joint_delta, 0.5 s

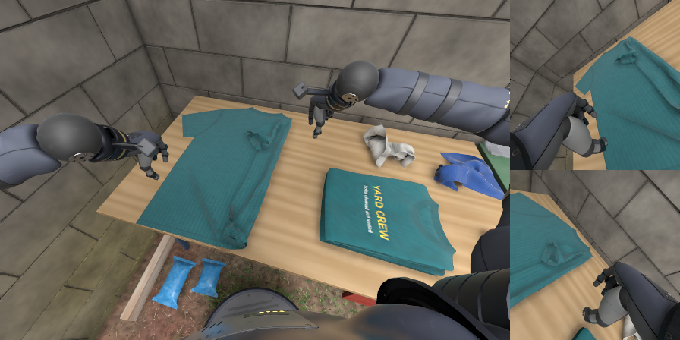R joints 94 61 -92 115 -121 74 -114, 551 -267 1003, -1 0 -100, 99 -14 -1, 28, tips 15 17 125, 15 77 125, 6 43 74, -10 40 66, -21 39 60. L joints 90 60 -90 127 60 -67 56, 486 176 991, 1 0 -100, -95 31 -1, 27, tips 15 -17 125, 15 -74 126, 6 -43 74, -10 -40 66, -22 -39 60. Torso joints 685. Base. Head -10 52. Camera 124 -13 1389, 61 -11 -79, -17 -99 0

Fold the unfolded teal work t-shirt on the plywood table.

R486387481378491447479472t501522495i502477495m500500497r500500496l500500497 L467420487572419438627491t500496499i500502500m500500500r500500500l501500500 B500500500
